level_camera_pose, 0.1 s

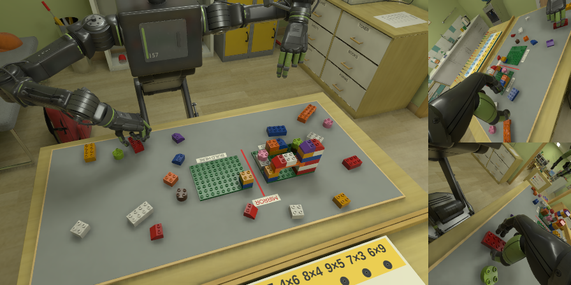R -255 632 628, -1 100 0, 84 1 54, 39, tips 15 21 124, 24 75 125, 7 75 125, -10 40 66, -21 39 59. L 230 458 786, 1 100 -1, 28 1 96, 48, tips 15 -15 124, 24 -78 125, 7 -78 125, -10 -40 66, -21 -39 60. Base. Camera 673, 1 71 70, 100 -1 0
R436658407499600500584501554039t500500500i500500500m500500500r500500500l500500500 L557614446501600499528501596048t500500500i500500500m500500500r500500500l500500500 B500500500

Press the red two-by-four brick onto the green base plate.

R436660407499600499584501554031t500507499i500496500m500496499r500500499l500500499 Lt500501500m501500500r500500499l499500499
